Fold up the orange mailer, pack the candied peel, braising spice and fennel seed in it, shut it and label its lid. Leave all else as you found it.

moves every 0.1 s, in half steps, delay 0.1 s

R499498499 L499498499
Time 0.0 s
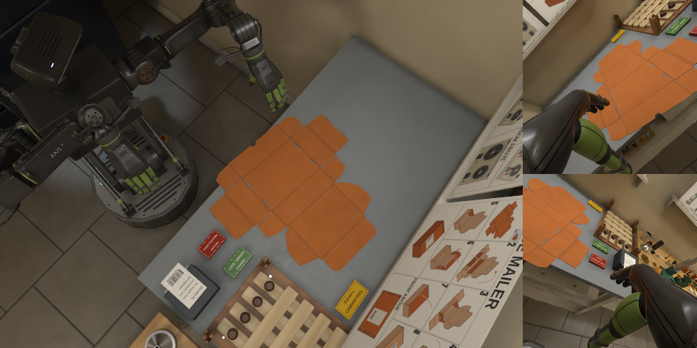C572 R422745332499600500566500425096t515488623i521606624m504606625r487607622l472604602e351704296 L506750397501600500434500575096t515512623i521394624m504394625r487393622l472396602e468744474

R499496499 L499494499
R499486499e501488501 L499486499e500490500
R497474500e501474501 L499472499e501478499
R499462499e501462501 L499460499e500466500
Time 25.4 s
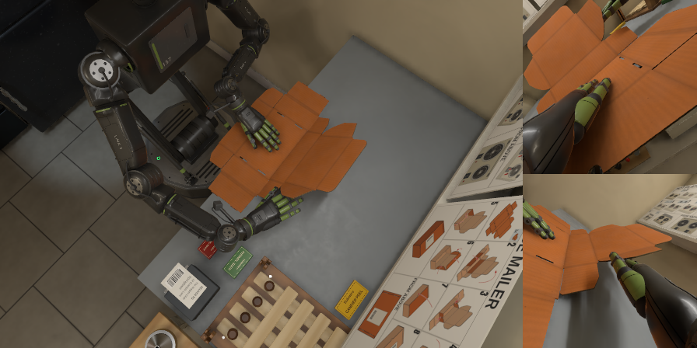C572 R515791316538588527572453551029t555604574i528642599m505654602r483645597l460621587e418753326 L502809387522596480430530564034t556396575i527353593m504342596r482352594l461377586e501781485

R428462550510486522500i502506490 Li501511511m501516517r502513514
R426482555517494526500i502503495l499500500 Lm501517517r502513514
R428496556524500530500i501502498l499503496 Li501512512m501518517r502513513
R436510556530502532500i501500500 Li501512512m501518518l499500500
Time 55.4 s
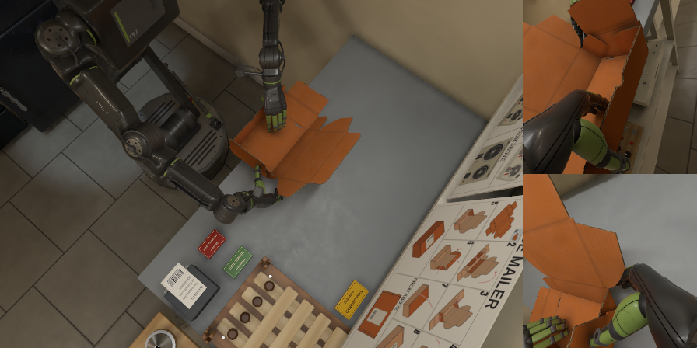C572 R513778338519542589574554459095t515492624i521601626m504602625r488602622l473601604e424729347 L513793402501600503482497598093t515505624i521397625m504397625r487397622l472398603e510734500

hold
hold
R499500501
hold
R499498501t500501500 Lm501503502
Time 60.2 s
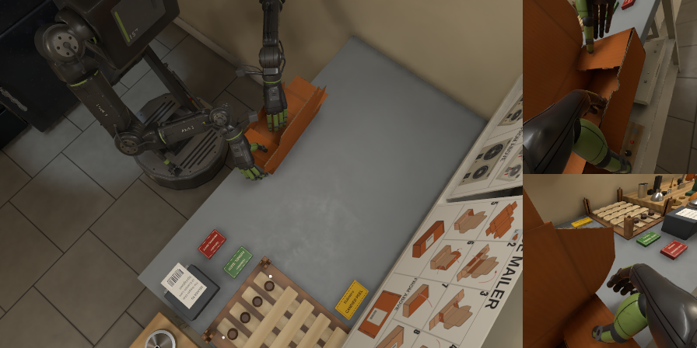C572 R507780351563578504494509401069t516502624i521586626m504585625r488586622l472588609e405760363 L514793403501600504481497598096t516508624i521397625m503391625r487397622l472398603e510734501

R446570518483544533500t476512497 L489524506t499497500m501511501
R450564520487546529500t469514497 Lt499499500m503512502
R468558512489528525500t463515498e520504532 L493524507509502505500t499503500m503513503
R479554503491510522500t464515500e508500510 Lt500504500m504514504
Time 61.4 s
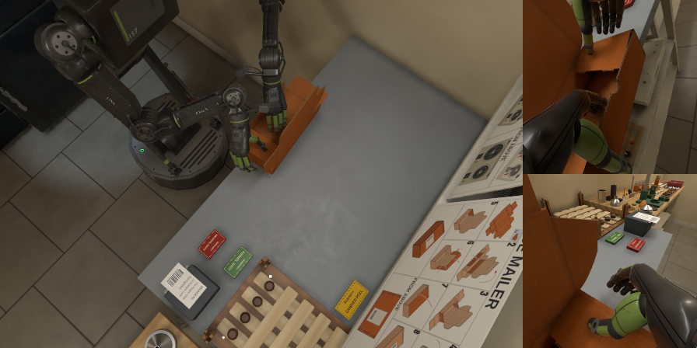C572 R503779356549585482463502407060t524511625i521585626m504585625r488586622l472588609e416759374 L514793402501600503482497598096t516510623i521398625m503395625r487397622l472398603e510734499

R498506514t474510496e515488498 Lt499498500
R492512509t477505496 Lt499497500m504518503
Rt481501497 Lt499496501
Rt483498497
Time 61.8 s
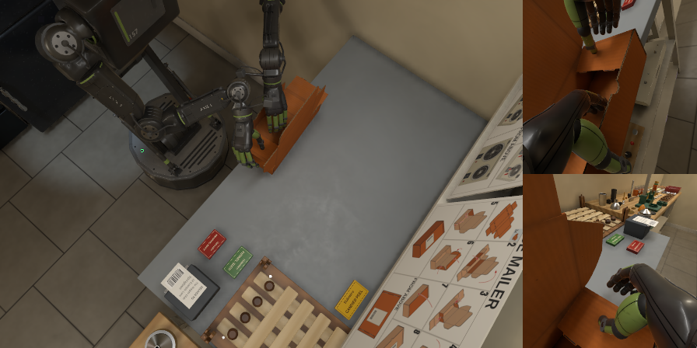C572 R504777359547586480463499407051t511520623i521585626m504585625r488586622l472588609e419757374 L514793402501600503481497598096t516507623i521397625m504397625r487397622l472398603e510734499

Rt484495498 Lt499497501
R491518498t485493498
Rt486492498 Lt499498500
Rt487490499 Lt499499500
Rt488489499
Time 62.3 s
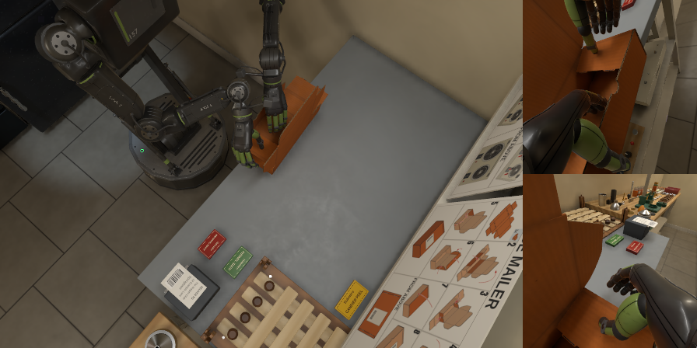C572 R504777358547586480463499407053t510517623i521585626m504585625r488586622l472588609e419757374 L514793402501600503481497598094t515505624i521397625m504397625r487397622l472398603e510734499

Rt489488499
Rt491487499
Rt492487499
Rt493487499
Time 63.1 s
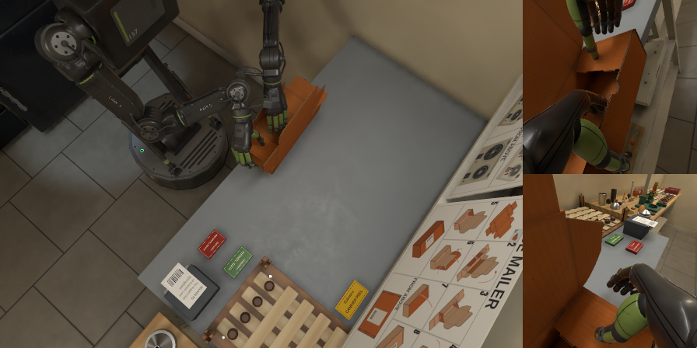C572 R503778358546587481463499407068t510503624i521585626m504585625r488586622l472588609e419757374 L514793402501600503481497598094t515505624i521397625m504397625r487397622l472398603e510734499

Rt498500499
Rt499501500
Rt499502500 Lt500499500
Rt500503501
Rt500504501
Rt501504501
Rt501505500 Lm505518502
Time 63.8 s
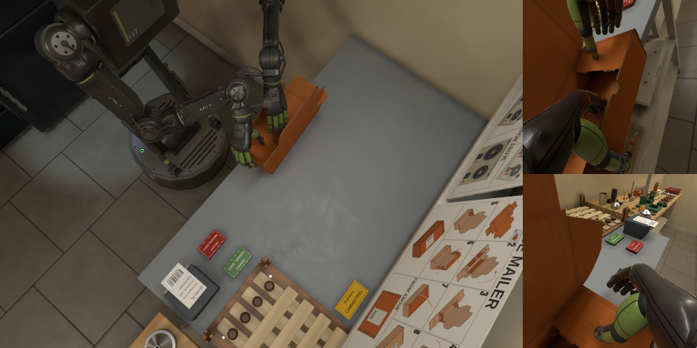C572 R503778359546587481464499407067t512504624i521585626m504585625r488586622l472588609e419757374 L514793402501600503481497598093t515504624i521397625m504397625r487397622l472398603e510734499

Rt502505500
Rt502506500
Rt502507501
hold
Rt501508500 Lm502516502
Rt501508500 Lm502516503
Rt501508500 Lt500501500m502515503
Rt500508500 Lm502515503
hold
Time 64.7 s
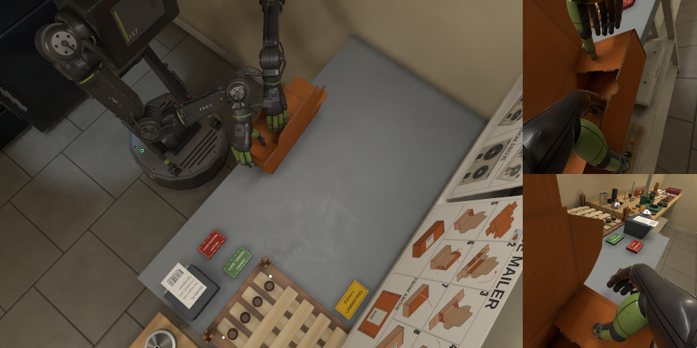C572 R503779359546587481464499407064t516506624i521585626m504585625r488586622l472588609e419757374 L514793402501600503482497598092t516505624i521397625m505399625r487397622l472398603e510734499

Rt499508500 Lm501514502
Lt500499500
Lm501513503
Rt498507500
hold
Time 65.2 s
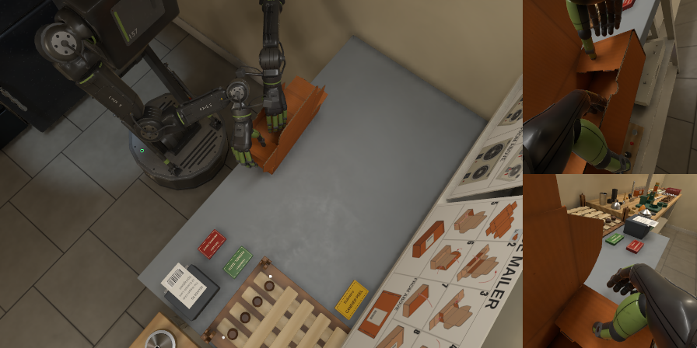C572 R503779359546587481464499407063t517508624i521585626m504585625r488586622l472588609e419757374 L514793402501600503482497598093t516505624i521397625m505399625r487397622l472398603e510734499

Rt497507500 Lm502512502
hold
hold
Rt497507500 Lm501511502
Rt496507500 Lm501511503
hold
Lm502510503
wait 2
Lt499500500
Lm502510503
hold
Rt496507499 Lm502509503
hold
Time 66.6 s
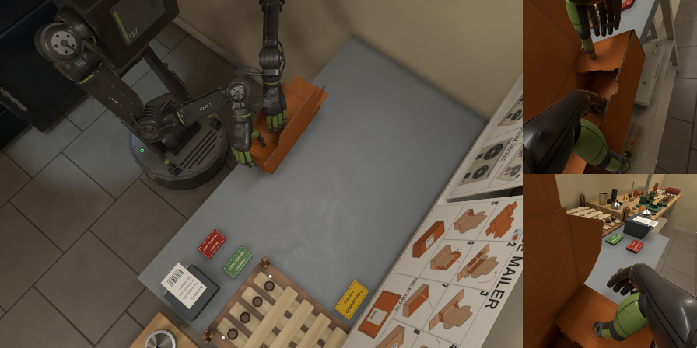C572 R503779359546587481464499407062t516508625i521585626m504585625r488586622l472588609e419757374 L513793402501600503482497598093t515505624i521397625m504398625r487397622l472398603e510734499

hold
hold
R499512486498488490500t495499500i500506500m500507500r500506500l501502500 L493532510
R499514477497474476500t495495500i500508499m500509500r500508500l501504499 Lm502508502
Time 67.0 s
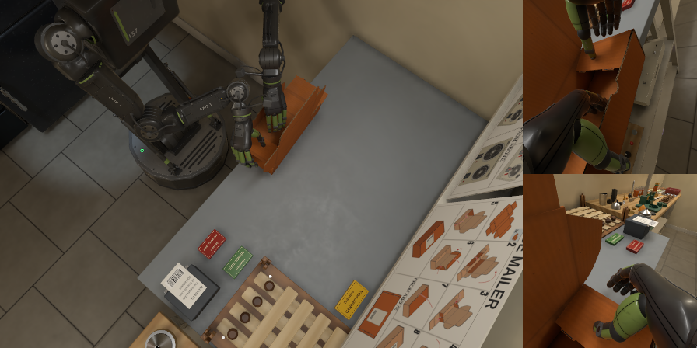C572 R503778359546587481464499407061t516509624i521585626m504585625r488586622l472588609e419757374 L513793402501600503482497598093t515505624i521397625m504398625r487397622l472398603e510734499

R499514475496468469500t496494500i500507499
R502512477497468468500t496496500i500503500l500505498
R505510480498468469500t497498500
R507510480498466469500t497499500e430504455 Lm502506503
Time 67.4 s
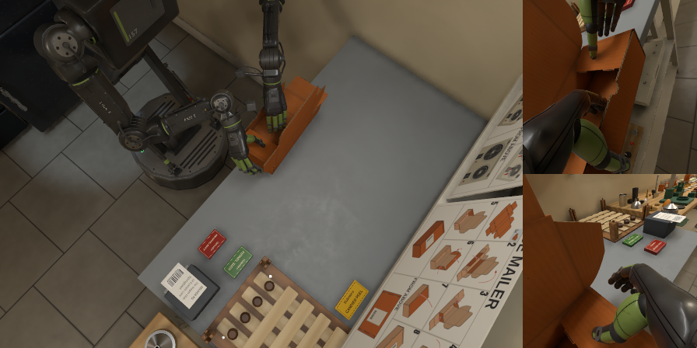C572 R504779356567574492484504401078t514501624i521594625m504594625r488594622l473592608e405762367 L513793402501600503482497598093t515505624i521397625m504399625r487397622l472398603e510734499

R509510481504466469500e434498457
R512512484508466470500e441494463
R515510486510466471500t498503501e452490467 Lm501506503
R516510488510464474500e463486467 Lm501505503
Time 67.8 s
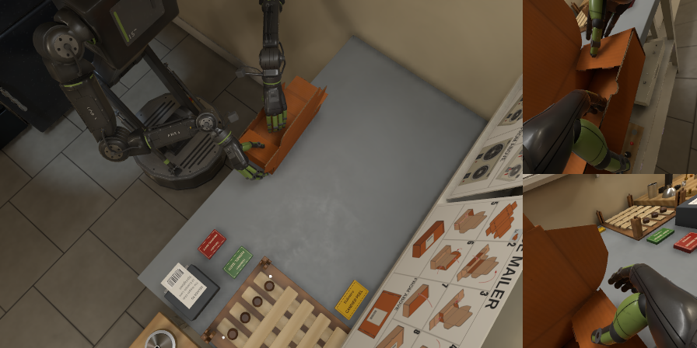C572 R507780354582556513510508401081t514498624i521594625m504594625r488594622l473595607e392762358 L513793402501600503482497598093t515505624i521397625m504398625r487397622l472398603e510734499

R518510489512460481500t499503501e479472454
R521510492512456492500t499503500e497450438
R519508493511456499500t499503500e515428427 Lm502504503
R517504496510456501500
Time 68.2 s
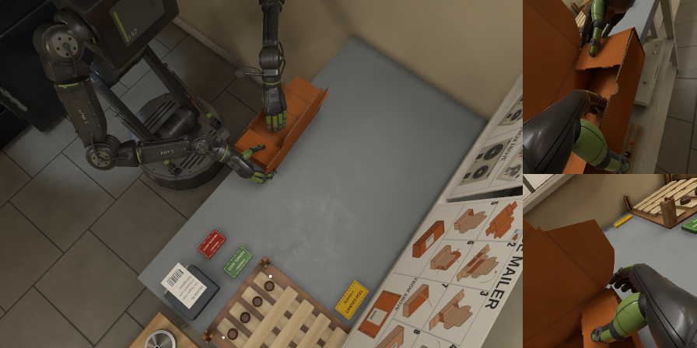C572 R511781354580542542540514409080t514499625i521594625m504594625r488594622l473595607e387756348 L513793402501600503482497598093t515505624i521397625m504398625r487397622l472398603e510734499

R511498499507460501500t499502500 Lt500499500
R506494500504468504500
R501488499502482504500 Lm501503502
R501482499500492503500
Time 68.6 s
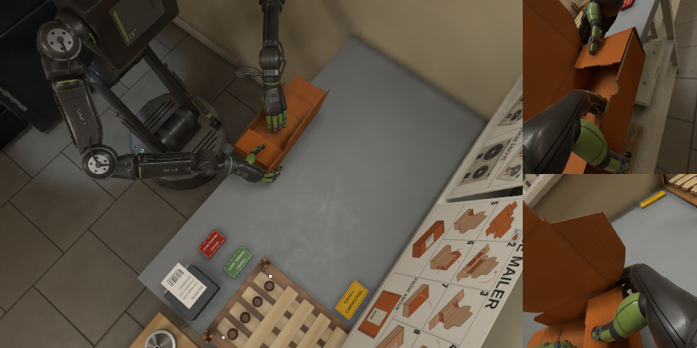C572 R513780356564539566564520426077t515502625i521594625m504594625r488594622l473595607e394737335 L513793402501600503482497598092t515505624i521397625m504399625r487397622l472398603e510734499

R501486501t499499499 Lm501501502
R501490501499498501500t499498499
hold
Rt499498500 Lm501500503
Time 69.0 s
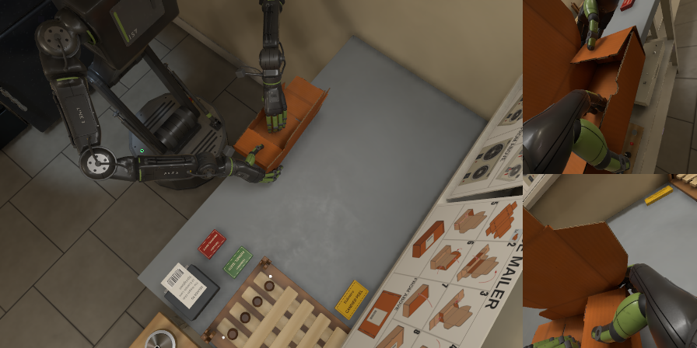C572 R512779356562539568566522428078t515501624i520594625m504594625r488595622l473595607e395731332 L513793402501600503482497598092t516504624i521397625m504399625r487397622l472398603e510734499

Ri501499500
hold
Rt499499500 Lm501499502
Ri501499500
hold
Ri502500501r500499500 Lm501498502
hold
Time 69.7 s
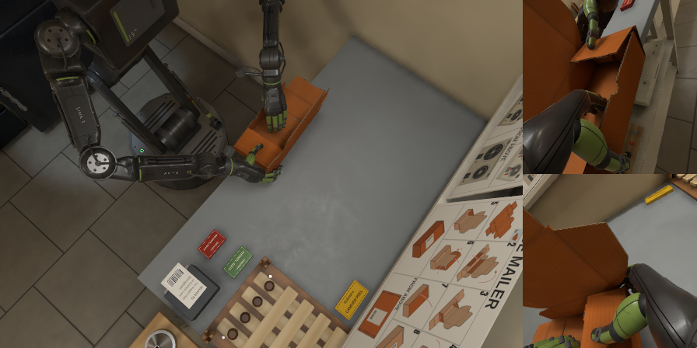C572 R512779356561539569566522428080t515499624i521593625m504594625r488595622l473595607e395730332 L513793402501600503482497598092t516504624i521397625m504398625r487397622l472398603e510734499

Rt499500500
Rr500499500 Lm501497502
Ri500498500
Lt501500500
Rr500499500
Lm501496502
hold
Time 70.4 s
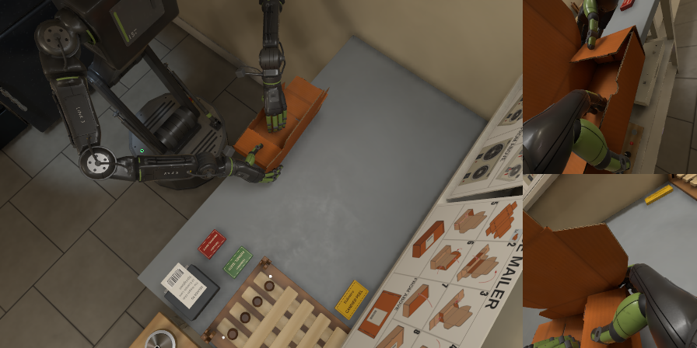C572 R512779356561539569566522428079t515499624i521593626m504594625r488595622l473595607e395730332 L513793402501600504482497598092t517504624i521397625m504398625r487397622l472398603e510734499

Rt499501500 Lt499500500
hold
Lm502495502
hold
Ri500500499
Rr500498500 Lt499500500
Lm501495502
hold
Lt499500500m501495502
Ri500500501
Lt499500500
Lm501494501
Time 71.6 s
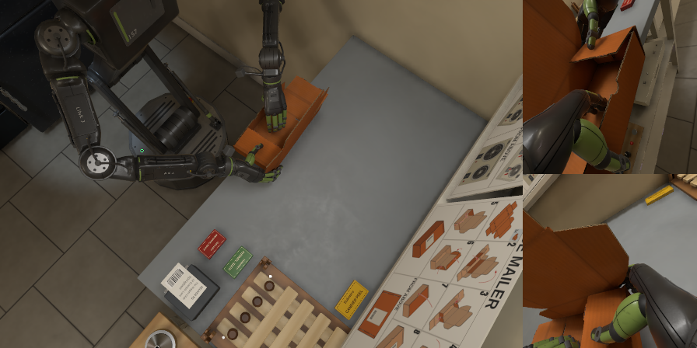C572 R512778356561539569566522428080t515500624i521594625m504594625r487594621l473595607e396730332 L513793402501600503482497598093t516505624i521397625m504398626r487397622l472398603e510734499

hold
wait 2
R503504508494510500500 L493530510
R501510511489520503500 Lm501494501
R500514508485520508500 L495528509
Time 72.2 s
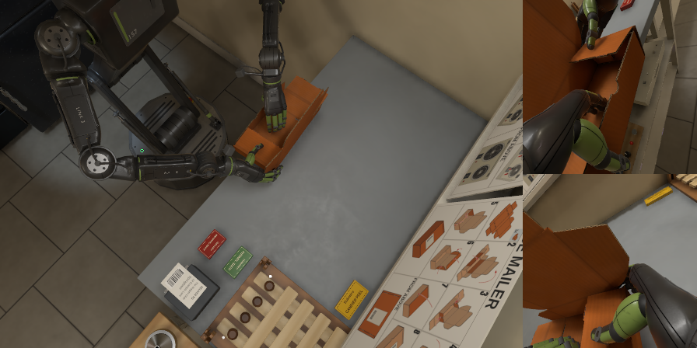C572 R512779356563540567564521426080t515500624i521594625m504594625r487594621l473595607e394734333 L513793402501600504482497598093t515505624i521397625m504397625r487397622l472398603e510734500

R504514504482514511500
R506518503481510512500i500499500 L495528509
R504518501482508514500
R501512501488506511500
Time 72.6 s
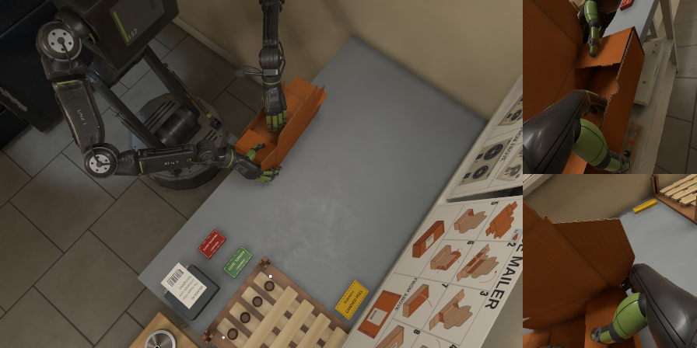C572 R513781357567551554555516418080t516499624i521594625m504594625r488594621l473595607e393743338 L513793402500600504482496598093t515505624i521397625m504396625r487397622l472398603e510734499

R501508501i501499500
Rr499499501
hold
Rt495503501
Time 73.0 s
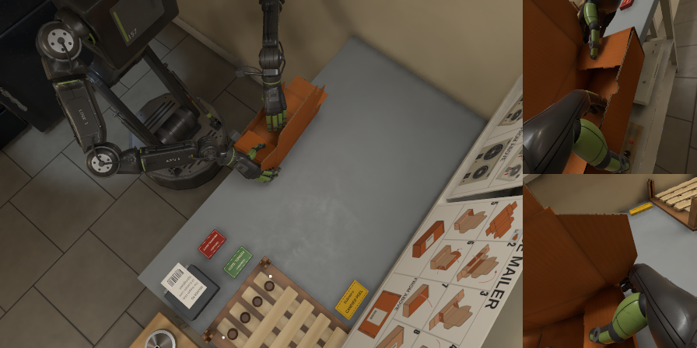C572 R513782356566556551552515416081t518498624i521593625m504594625r487594622l473595607e394743339 L513793402500600504482496598093t515505624i521397625m504396625r487397622l472398603e510734499

R503506503t495504501 Lm502495502
hold
Rt494504500r500499500 Lm502496502
Rt496502500i500498500m500499500r500501500l500495502
Rt497506500i499496500m500498500
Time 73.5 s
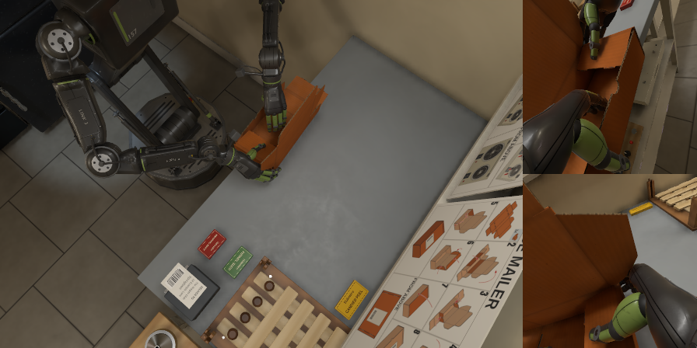C572 R513782356566556551552515416080t517499625i521593625m504594625r487595622l473595607e394743339 L513792402501600504482496598093t515505624i521397625m504396626r487397622l472398603e510734499

Rt498507501i499495501
Rt498505500i500497500r501501500 Lm502496501
Rt498503500i501500500
Rt497501500r500501500
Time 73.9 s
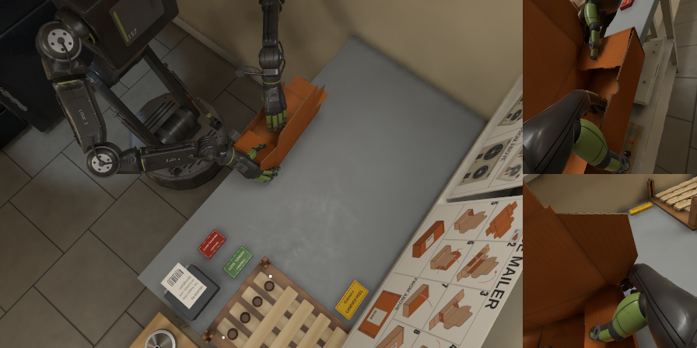C572 R512783357566556551552515416076t518500625i521590625m504592625r488596622l473590609e394743339 L513792402501600504482496598093t515505624i521397625m504396626r487397622l472398603e510734499

Rt497500500i500501500m500501500 Lt501500500
Ri500501500r500501499 Lt501500500
Rt497500500r500501499
Rt497499500 Lt499500500
Rr500499500
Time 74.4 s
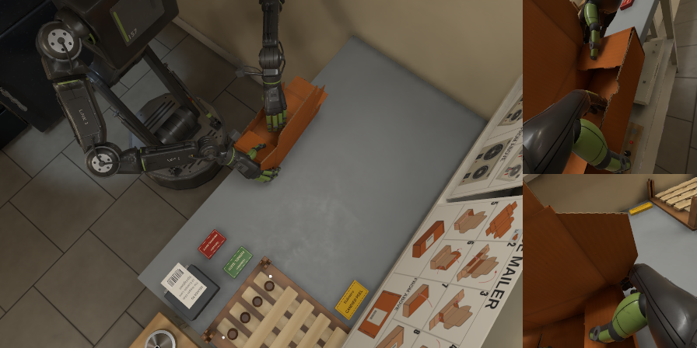C572 R513783357566556551552515416079t518499625i521592625m504593625r487597621l473590609e394744339 L513792402501600504482496598094t516505624i521397625m504396626r487397622l472398603e510734499

R503504503497500500500 Lm501497500
hold
Lt499500500
hold
Lm501498502
hold
hold
Lm501498503
hold
Lm501498503
hold
hold
Lm502498502
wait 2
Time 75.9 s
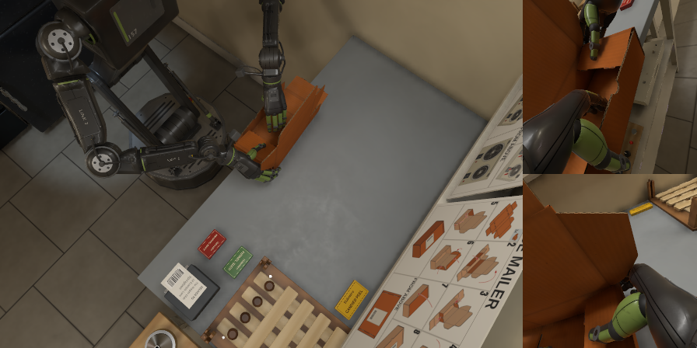C572 R513783357566556550552515416079t518498625i521592625m504593625r488596621l473590609e394744339 L513793402500600504482496598094t515505624i521397625m504397625r487397622l472398603e510734499

hold
Lt499500500
hold
hold
hold
hold
Lm501498501
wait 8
Lm501499502
hold
R497502500493514507500
R491500495487538518500e515522522 L495528512
R484496494483554525500t497502500i500501500r500499500l500504499e531524531
R481494494486558528500i500499500m500498500l500499500e547520537
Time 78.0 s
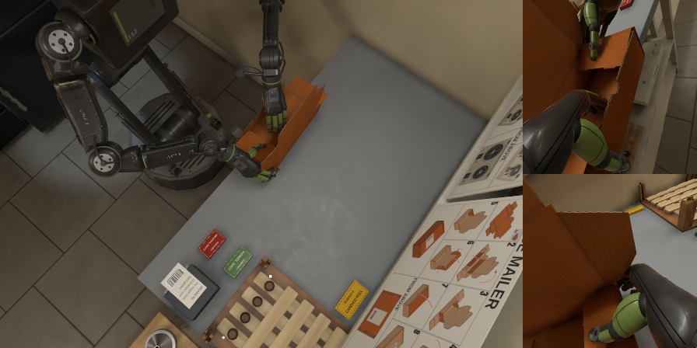C572 R512783356567562541541514410081t518497625i521592625m504594625r488596621l473590609e395746341 L513793402500600504482496598094t515505624i521397625m504396625r487397622l472398603e510734500

R477494498490560529500t498506500m500499500l500504498e559516542
R477496501494562530500r500499500e568510547 Lm502501503
R475498504497562530500t497503500i500502500m500501500l500502500e572504552
R475498507500560527500i500503500 Lm501502503
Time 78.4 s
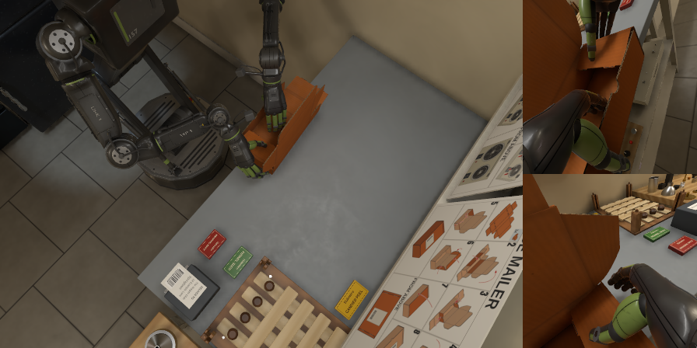C572 R507782355563577508498512401078t518499624i521591625m504593625r488595621l473594607e406749349 L513793403500600504482496598095t515505624i521397625m504395625r487397622l472398603e510734500

R479500505500546521500t496502500l500499501
R487500502l500501499 Lm501502502
R494502497499508504500t495503500
hold
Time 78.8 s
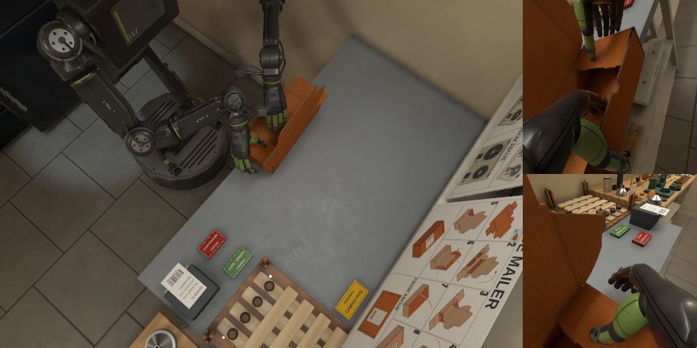C572 R503781357552585491467510406080t518499624i521594625m504593625r488595621l473594608e417749358 L513793403500600504482496598094t515505624i521397625m504396625r487397622l472398603e510734500

Rt494503500 Lt500499500m501503502
Rt496508500i500494500m500495500r500495500l499495501
R496502499500504503500t498514500i500487500m500488500r500487500l499487501
R493504505503508506500i500487500m500488500r500487500
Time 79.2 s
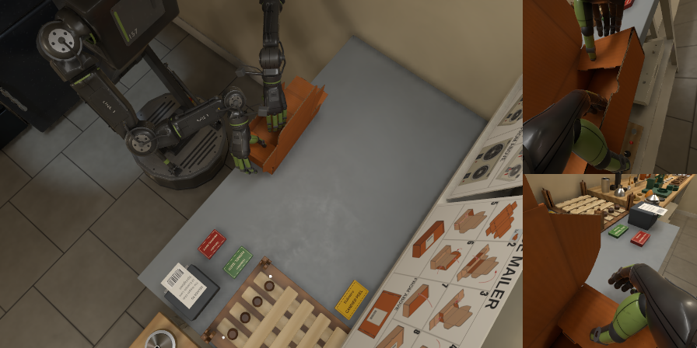C572 R503781357551585490466510407079t516499624i521592625m504592625r488594621l473590609e417749358 L513793402500600504482496598093t516505624i521397625m504396625r487397622l472398603e510734500

R492504506503512506500t498514500i500488500m500488500r500488500 Lm500503502
R492504503503514506500t498513500i500495500m500489500r500489500 Lt500501500
R492504503502514507500t497513500i500495500m500495500r500495500l500497500 Lm500504502
R492504503502512507500t497512500i500495500m500496500r500496500
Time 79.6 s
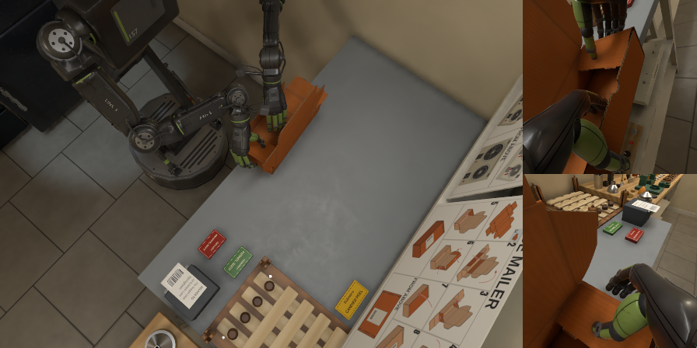C572 R502781359549587489459511410053t518509624i521577625m504576625r488577621l472578609e419749361 L513793403500600504482496598093t516505624i521397625m504396625r487397622l472398603e510734500

R494504503502508504500t497507500m500499500
R497504503t498519497i500490498m500494499
R499504501t499531492i500484496m500491497 Lm501505502
R500504500t499530492m500491497r500493500l500492500
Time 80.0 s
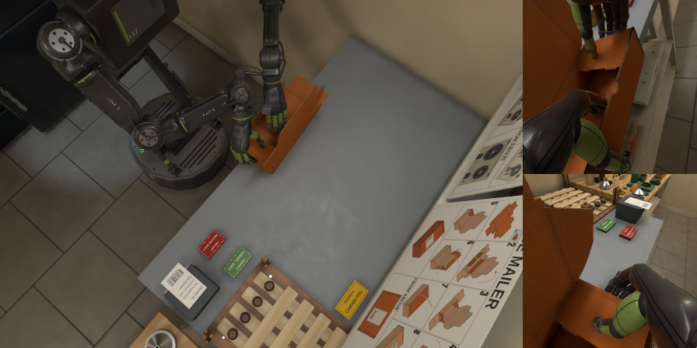C572 R502781361546588488454512412041t519516625i521571625m504572625r488573621l472576609e421749363 L513793402500600504482496598094t516506624i521397625m504396625r487397622l472398603e510734499

R501504501t498515496i499488498m500493499r500490500l500490500
R502502504t497498501i499495500m500496501r500489500l500489500
R502500507t498492503i500497501m500499502
R503502508t498491503i500498500r500499500 Lt499499500
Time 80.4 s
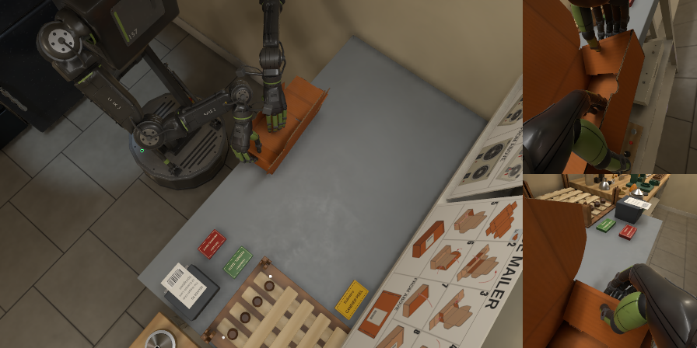C572 R502781361545588487453511412015t518536621i521565624m504565624r488564622l472566610e422749364 L513793402500600504482496598094t516506624i521397625m504396625r487397622l472398603e510734499

R503502508t498492502i500498500
R503502508t499495501i500499500m500499500
R505502507t500496501r500499499
Rt500497500r500499500 Lm501505503
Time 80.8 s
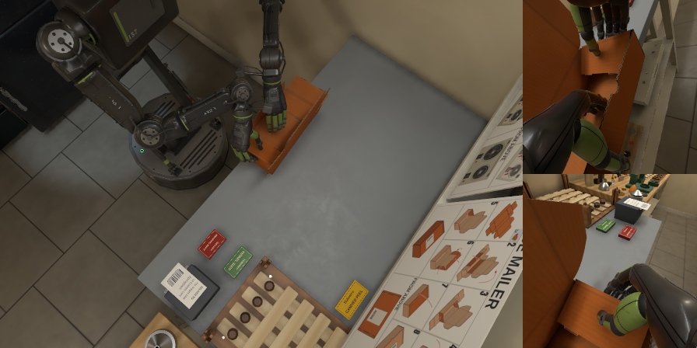C572 R502781361545588487453511412027t517525624i521567626m504567626r487565622l472563610e422749364 L513793402500600504482496598093t515505624i521397625m504397625r487397622l472398603e510734499

Rt499497500m500498499
Ri500498499r500498499
Rt498498500r500497499
Rm500498500
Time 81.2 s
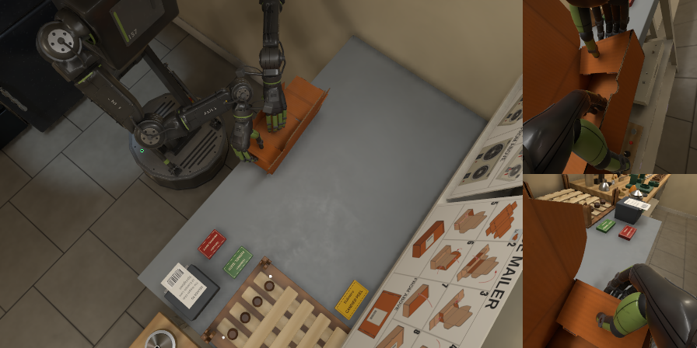C572 R502781361545588487453511412032t517522624i521568625m504568625r487566622l472563610e423749364 L513793402500600504482496598093t515505624i521397625m504397625r487397622l472398603e510734499

Rr500498499
hold
hold
Rr500499500
hold
hold
hold
hold
Lt501500500
Lm502505503
hold
Lt499500500
Lt499500500
hold
Lm501505503
Lt499500500
hold
hold
Lm501505502
hold
hold
hold
hold
hold
hold
Lm501505502
hold
Lt499500500
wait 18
R502512504494502503500
R499522501489502506500
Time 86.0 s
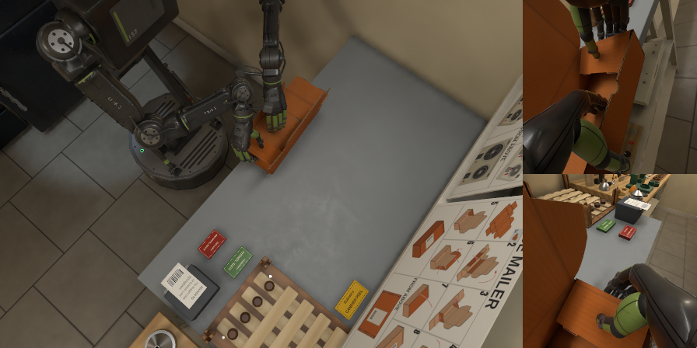C572 R502781362545588486453510412033t516521624i522569625m504568626r487567622l472564610e423749365 L513793402500600504482496598094t515505624i521397625m504397625r487397622l472398603e510734500

R499528499488500508500
R497526497490500505500
R496516496494500503500 Lt500499500
Rr500499499 Lm501506503
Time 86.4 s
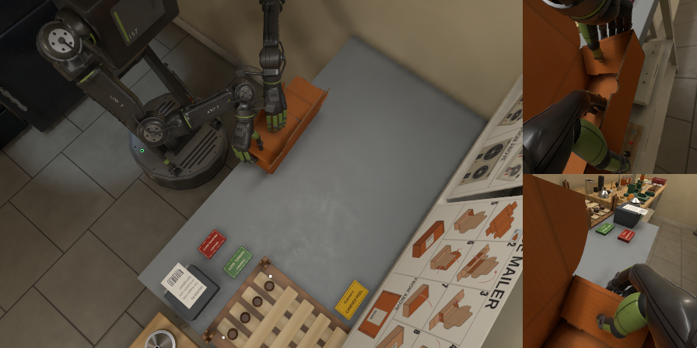C572 R502785361541589479453502412032t516520624i521568625m504567626r487566622l472563610e424749367 L513793402500600504482496598094t515505624i521397625m504396625r487397622l472398603e510734499

Lm501507503
hold
Lt500501500
R494506495t498506500i499497500
R484508488t499517496i499492498m500496498r500499500
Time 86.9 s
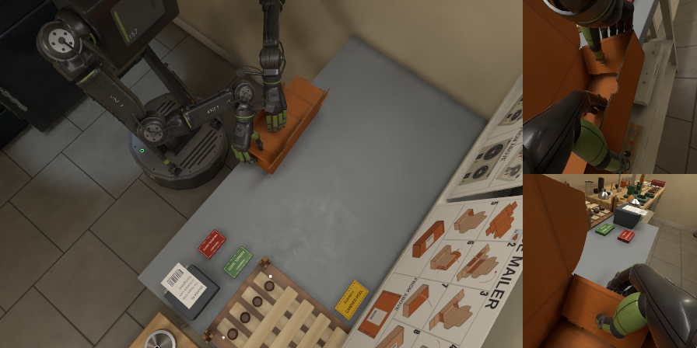C572 R501786361541589479453501412032t517520624i521567625m504566626r487565621l472563610e424749367 L513793402500600504482496598093t516505624i521397625m504396625r487397622l472398603e510734499

R479508484499502501500t499520496i499491498m500494498e485502484
R484510485497502503500t499513497i500495498m500497499
R491510489t499511498i500495500m500496500r500499500l500498499
R493514493497502503500t500512497i500495499m500497500
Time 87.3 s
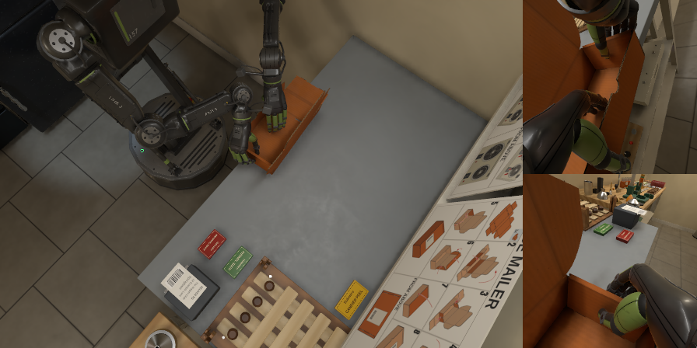C572 R499787360541589478453500412017t517528623i521560623m504561624r487564621l472563610e422750365 L513793402500600504482496598094t516505624i521397625m504396625r487397622l472398603e510734499

R494518492497502503500t499513497i500495499m500496500
R492520490497502503500t498514496i500494498m500497499r500499500 Lm500508502
R494524489t498515496i500493498
R494528489499502504500t497516496r501498500
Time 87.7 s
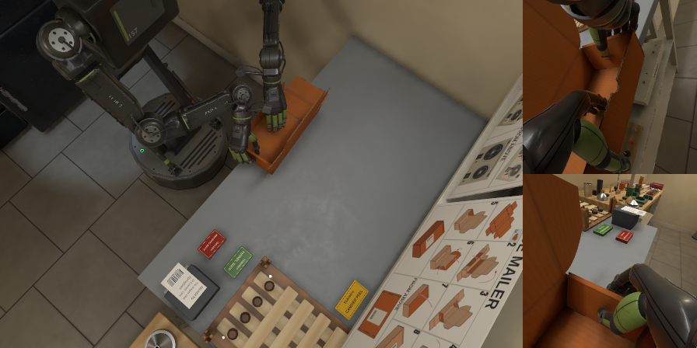C572 R499788361541588477453498412014t519529623i521559624m504558624r487563621l472561609e422750365 L513793403500600504482496598094t516505624i521397625m504396625r487397622l472398603e510734499

R494530489t498517495i499492497
R492532488t498518495m500497499r500498500 Lt499503500m501509502
R494530486t498519494i499491497 Lm501510503
R494530486t497519494i500490497r500498499 Lt499503500
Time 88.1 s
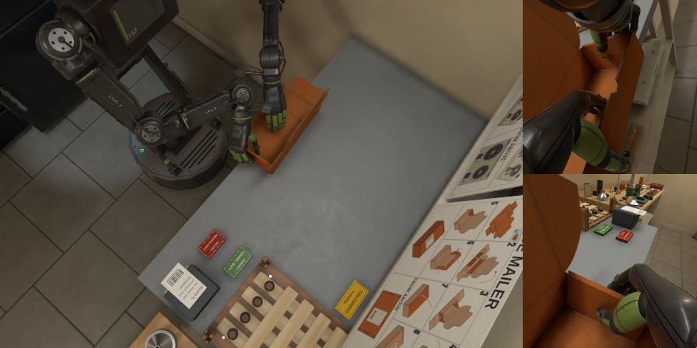C572 R499788361541588476453498412014t521530623i521560624m504559624r488561621l472561609e422750366 L513793403500600504482496598096t515507624i521397625m504395625r487397622l472398603e510734499

Rt497520494m500496499r500498499 Lt500501500m501511503
R494530486500502506500t497521493i499489496
Rt497522492i499488495m500495498 Lm501512503
hold
Rt497524492i500487496r500499500 Lm502513503
Rt498525491i499486495
hold
Rt498526490m501494498r500499500 Lm502513502
R494528486 L496530507m502514502
R494526486 L496532507t500499499
Lt500498500
Lt500496500
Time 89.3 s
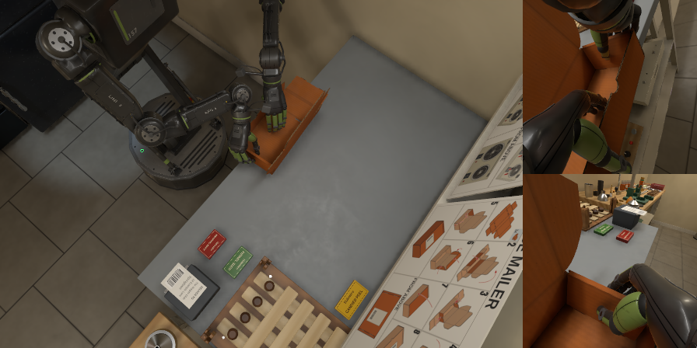C572 R499789361541588476454498411014t521531622i520560624m505559624r488558620l472561609e422751366 L513793402500600503482497598096t516509623i521397625m504396625r487397622l472398603e510734499

Lt499496501m501513503
hold
hold
R495524485
Lm501514503
Lt499498500
Lt499499500
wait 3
Rt497519494i500489496m500496498 L496530510
Rt496514497i500492498m500498499
Rt495510498i500494499r500500501
R494522486t495507499i500496499m500499500r500501501 Lt501500500
Rt495506499i500497499l500501501 Lt501500500
